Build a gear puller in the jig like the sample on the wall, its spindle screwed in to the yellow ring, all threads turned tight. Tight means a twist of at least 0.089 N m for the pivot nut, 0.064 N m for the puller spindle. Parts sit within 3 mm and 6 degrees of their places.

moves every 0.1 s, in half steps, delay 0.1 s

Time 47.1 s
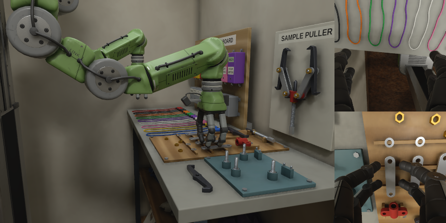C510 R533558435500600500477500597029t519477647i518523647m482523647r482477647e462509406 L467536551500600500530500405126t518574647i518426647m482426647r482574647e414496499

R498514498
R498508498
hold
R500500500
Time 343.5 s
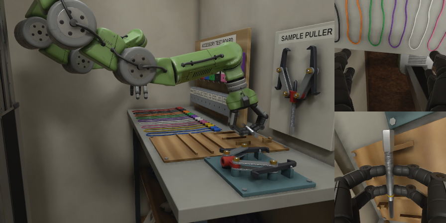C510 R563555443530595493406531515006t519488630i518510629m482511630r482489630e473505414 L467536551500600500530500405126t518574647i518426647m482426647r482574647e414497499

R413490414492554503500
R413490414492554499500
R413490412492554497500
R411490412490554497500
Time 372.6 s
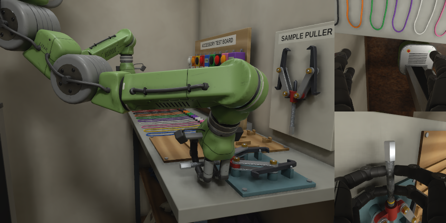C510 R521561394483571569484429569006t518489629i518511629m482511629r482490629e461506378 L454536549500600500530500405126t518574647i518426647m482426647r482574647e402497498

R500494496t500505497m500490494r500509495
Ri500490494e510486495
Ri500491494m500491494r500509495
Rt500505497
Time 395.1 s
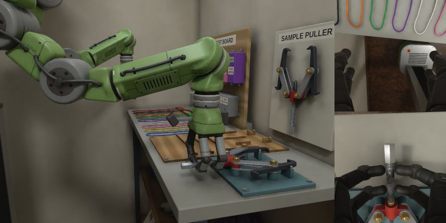C510 R522561391504598482477518596013t519486630i518515630m482515630r482486630e443510396 L454536549500600500530500405126t518574647i518426647m482426647r482574647e402497498

R498500498387498473500t500499501r500499501
R498500500395498474500m500500501r500499501
R500500502432498483500
R500498502471500493500
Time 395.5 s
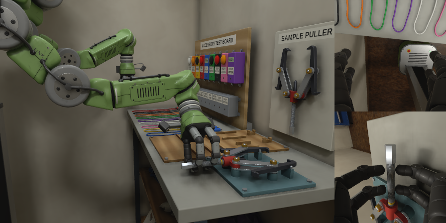C510 R522560389519563425485577561015t519485631i518516630m482515631r482485630e441513403 L454536549500600500530500405126t518574647i518426647m482426647r482574647e402497498

hold
Re500490500
hold
hold
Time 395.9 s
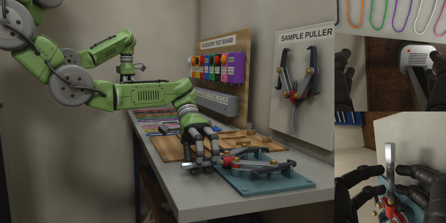C510 R522560389519561423486579559015t519485631i518516630m482515631r482485630e442512404 L454536549500600500530500405126t518574647i518426647m482426647r482574647e402497498

R498500498502500500500t500503500i500498500m500497500r500503500
R500500498506500501500t500505500i500495500m500495500r500505500
R500500498508500501500
R498498498517500504500t500500499i500499499m500498498r500502499
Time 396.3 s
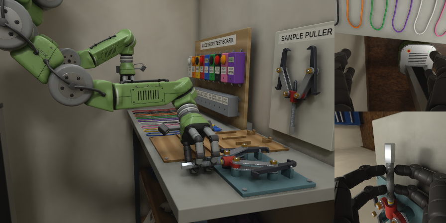C510 R522560389518564425485577562008t519488631i518513631m482513631r482488631e441512403 L454536549500600500530500405126t518574647i518426647m482426647r482574647e402497498

R498500498552500513500t500504496i500493495m500491494r500508495
R498500496591502523500t500508494i500487491m500485490r500514491
R498498498611500527500t500509495i500486492m500485491r500515491
R498498498615500527500m500486492r500514492
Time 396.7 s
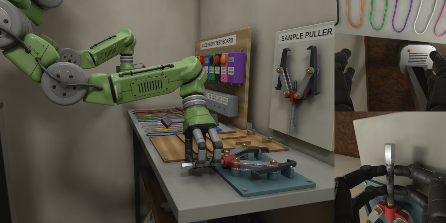C510 R522561390506595468478532592006t519489629i518511629m482511629r482489629e442510397 L454536549500600500530500405126t518574647i518426647m482426647r482574647e402497498

R500496500617500527500t500507496i500488493
R500496498617500527500i500489494m500487493r500512493
R500496498617502527500t500506496m500488493
R500496496609502525500t499505497i500490495m500489494r500511494
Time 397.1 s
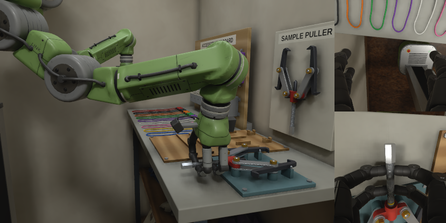C510 R521561393488587548480450584006t519490629i518511629m482511630r482490629e455506384 L454536549500600500530500405126t518574647i518426647m482426647r482574647e402497498

R500494496570502515500
Rr500510495
R500496498504500500500i500490494r500509495
Rt501504498i500491495m500489494
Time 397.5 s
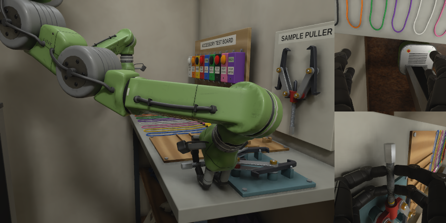C510 R521560394483566573484425565006t518489629i518511630m482511630r482489630e462504377 L454536549500600500530500405126t518574647i518426647m482426647r482574647e402497498

R500496496m500490494
Ri500492495
Rt500503498i500494497m500493496r500507496
R500496496496500500500t500501499i500498499m500497499r500502499
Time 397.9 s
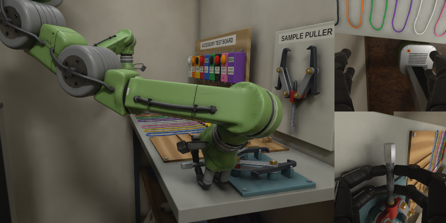C510 R521560394483566573484425564006t519489630i518512630m482511630r482489630e462504377 L454536549500600500530500405126t518574647i518426647m482426647r482574647e402497498

R500496496492500499500t500499500i500501500m500501500r500499500
R500498498484500498500t500499500
R498500498471500495500t500498499i500501499m500501499r500499499
R496502502441500488500i500502499m500502499r500498499
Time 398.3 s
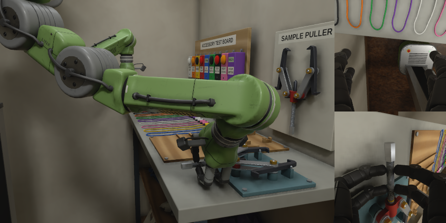C510 R522560393485574565483433572010t519487630i518513630m482513631r482487630e459504379 L454536549500600500530500405126t518574647i518426647m482426647r482574647e402497498

R496502502408500481500r500498500
R496500502391500475500t500499500
R496500502389498475500
R496498500389500475500
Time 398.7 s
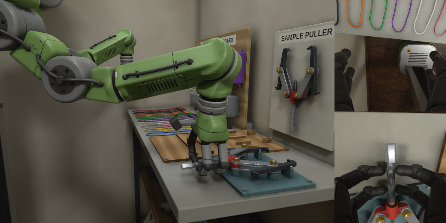C510 R522561391499600501477499597013t519486629i518515629m482515630r482486630e446509393 L454536549500600500530500405126t518574647i518426647m482426647r482574647e402497498

R498500500389500473500t500499501i500500501r500499500
R500502498387500473500
R500502500395498476500
R500498502432498483500
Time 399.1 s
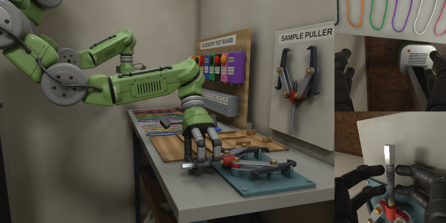C510 R522560389516571431484571569014t519485630i518515630m482515630r482485630e441512402 L454536549500600500530500405126t518574647i518426647m482426647r482574647e402497498

R498498500473498493500
R498498496e504494504
hold
R498500498500500500500
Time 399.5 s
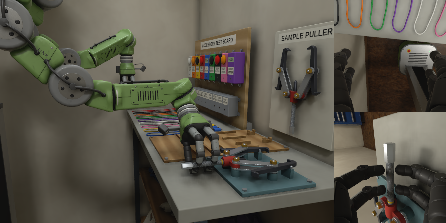C510 R522560389519561423486579560014t519485630i518515630m482515630r482485630e441512403 L454536549500600500530500405126t518574647i518426647m482426647r482574647e402497498

hold
R500498500t499503500i500497500m500498500r500502500
R500498498502500502500t499505500i500495500m500495500r500504500
R498498498504500502500
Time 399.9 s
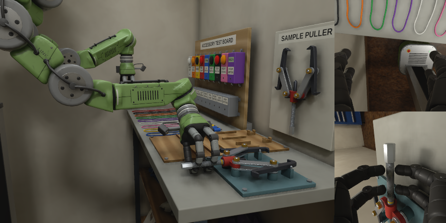C510 R522560389519562424485579560010t518487630i518513631m482513630r482486630e442512404 L454536549500600500530500405126t518574647i518426647m482426647r482574647e402497498

R498498498508500501500t500500499i500498499m500498499r500502499
R498500498517500504500t500504497i500490494m500491494r500508495
R498500496554502513500t500509493i500484489m500484489r500515490
R498500496591502521500t500510494i500483489r500515490
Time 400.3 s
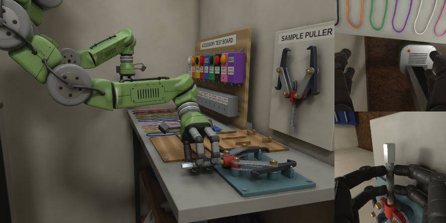C510 R522561390515575435482567573006t518489629i518511629m482511629r482489629e441511401 L454536549500600500530500405126t518574647i518426647m482426647r482574647e402497498

R498498498611500525500t500509495i500486491m500486492r500514492
R498498498615500527500t501508496m500487492r500513494
R498496498617500527500r500512494
R498498498617500527500t500507496
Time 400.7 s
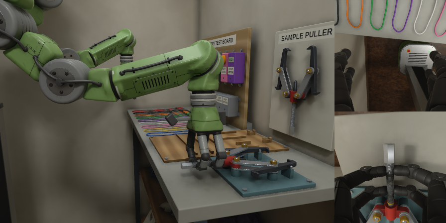C510 R522561392497600509477491597005t519489628i518511629m482511629r482489628e447508392 L454536549500600500530500405126t518574647i518426647m482426647r482574647e402497498

R498498498617500527500i500487492m500488493r500511494
R500496496609500525500
R500494496572502517500t500506497i500488493r500510495
hold
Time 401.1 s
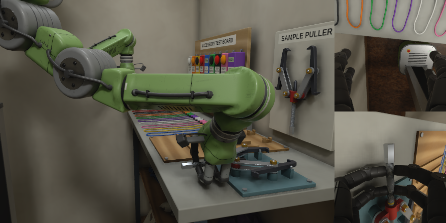C510 R521560394483568571484427566005t518489629i518511630m482511629r482489628e462503378 L454536549500600500530500405126t518574647i518426647m482426647r482574647e402497498

Rm500489493
Ri500489493r500509496
Rt500504498i500491495m500492495r500507497
R500498496498500500500t500501500i500497499m500497499r500503499
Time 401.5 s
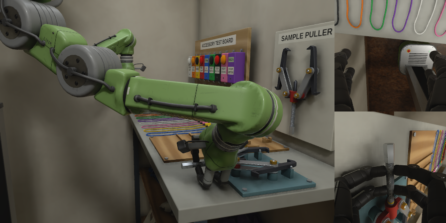C510 R521560394483567572485426565006t518489629i518511630m482511630r482489629e462503377 L454536549500600500530500405126t518574647i518426647m482426647r482574647e402497498

R498498496494500499500t500499500i500501500m500501500r500500499
R498498496485500495500r500499499
R498498498471500495500t500498499i500501499m500501499r500498499
R498500500439498488500i500501499m500501499
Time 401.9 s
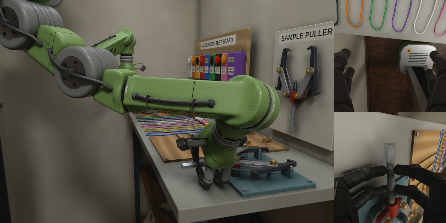C510 R522560393485574565483433572010t518487629i518514631m482514630r482488629e459504379 L454536549500600500530500405126t518574647i518426647m482426647r482574647e402497498

R496502502408498479500
R496500502393500474500
R496500502389500475500i500499499
R498498500389500475500
